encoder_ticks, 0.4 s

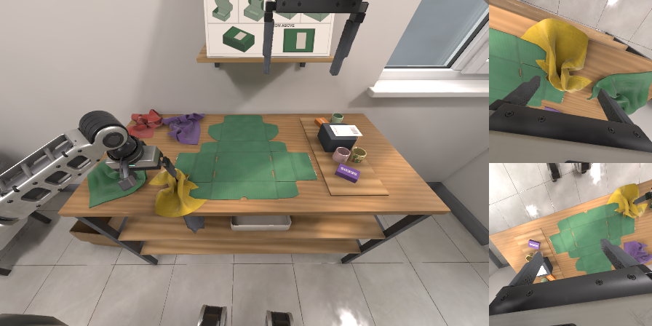R joints 109 17 -74 75 -77 115 -117, 460 -72 424, 0 0 -100, 0 100 0, 110. L joints 27 55 -29 117 52 -95 46, 428 304 126, 26 4 -96, -14 99 0, 110. Torso joints 436. Base. Head 4 47. Camera 120 5 529, 68 5 -73, 7 -100 0
3284,2245,1208,2896,1167,3357,712,110,2355,2675,1721,3375,2639,966,2569,110,436,0,0,2048,2093,2583

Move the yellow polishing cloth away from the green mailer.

3283,2246,1208,2896,1167,3357,711,110,2378,2637,1687,3374,2598,975,2549,110,436,0,0,2048,2094,2581
